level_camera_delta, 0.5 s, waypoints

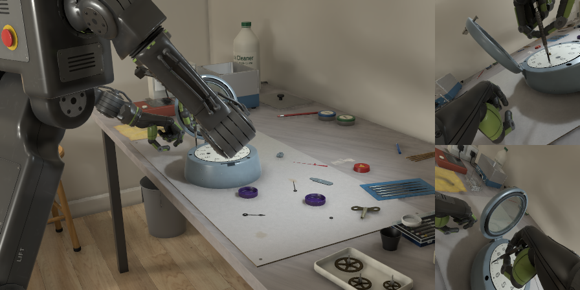R -72 423 1374, 7 99 8, 58 -11 81, 0, tips 17 35 107, 19 53 108, 7 45 63, -10 43 56, -22 41 51. L -151 529 1493, 36 93 -8, -88 31 -37, 3, tips 17 -34 107, 18 -60 107, 6 -43 74, -10 -40 66, -21 -39 59. Base. Camera 554, -1 33 94, 100 4 0

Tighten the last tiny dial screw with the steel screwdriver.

R501505499500496500500t502513493i503488492r500500500l501500501 L500500500500500500501t500500500i500500500m500500499r500500500l500500500
